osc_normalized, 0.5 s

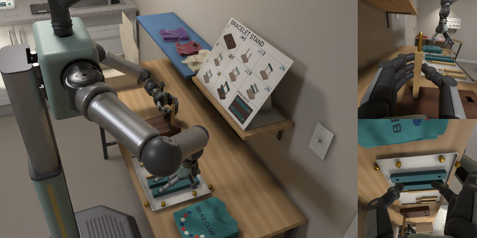R 374 -309 116, 0 27 -96, -100 1 1, 60, tips 0 -40 145, 23 102 130, 0 38 146, -23 103 129. L 506 120 133, 13 -99 0, -99 -13 -1, 9, tips 0 15 144, 23 -12 146, 0 -12 146, -23 -12 146. Base. Camera -17 -1105 1113, 33 72 -61, 92 -39 3

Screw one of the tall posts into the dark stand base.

[0.000, 0.000, 0.000, 0.000, 0.000, 0.000, 0.04, 0.000, 0.000, 0.000, 0.000, 0.000, 0.000, 0.000, 0.000, 0.000, 0.000, 0.000, 0.000, 0.005, -0.001, -0.018, 0.000, 0.000, 0.000, 1.00, 0.000, 0.000, 0.000, 0.000, 0.000, 0.000, 0.000, 0.000, 0.000, 0.000, 0.000, 0.000, 0.000, 0.000, 0.000]
